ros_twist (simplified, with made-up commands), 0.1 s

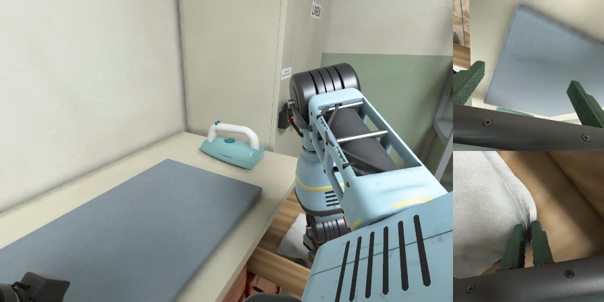R 181 -633 737, -7 -30 -95, -87 48 -9, 11. L 435 -152 982, 13 -55 -83, 98 22 1, 110. Head -59 25. Camera 169 -79 1322, 47 -78 -42, -86 -52 0

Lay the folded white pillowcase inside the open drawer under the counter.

right_twist: {linear: {x: 0.006, y: -0.005, z: 0.000}, angular: {x: 0.00, y: 0.00, z: 0.00}}
right_gripper: {position: 0.004}
left_twist: {linear: {x: 0.000, y: 0.000, z: 0.000}, angular: {x: 0.00, y: 0.00, z: 0.00}}
left_gripper: {position: 0.110}
head: {pan: 0.00, tilt: 0.00}
